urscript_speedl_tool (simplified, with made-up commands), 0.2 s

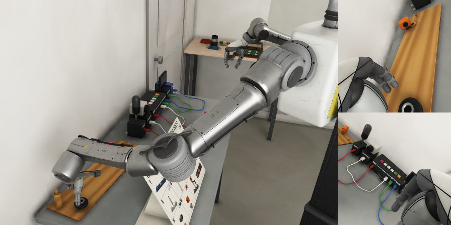R 347 564 1576, 1 100 1, -99 1 17, 16, tips 15 28 134, 16 73 135, 7 46 80, -11 43 71. L -303 816 867, 0 100 0, 30 0 -95, 70, tips 11 -7 134, 26 -93 136, 6 -94 135, -11 -44 71. Base. Camera 1703, 1 48 88, 100 -3 0

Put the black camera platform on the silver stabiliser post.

right: speedl(in_tool([0.000, 0.000, 0.000, 0.00, 0.00, 0.00]), a=5)
right: rq_move(217)
right: set_thumb([0.000, 0.000, 0.000])
right: set_index([0.000, 0.000, 0.000])
right: set_middle([0.000, 0.000, 0.000])
right: set_ring([0.000, 0.000, 0.000])
left: speedl(in_tool([-0.006, 0.004, 0.003, 0.02, 0.01, -0.03]), a=5)
left: rq_move(83)
left: set_thumb([0.000, 0.000, 0.000])
left: set_index([0.000, 0.000, 0.000])
left: set_middle([0.000, 0.000, 0.000])
left: set_ring([0.000, 0.000, 0.000])
set_base([0.000, 0.000, 0.00])
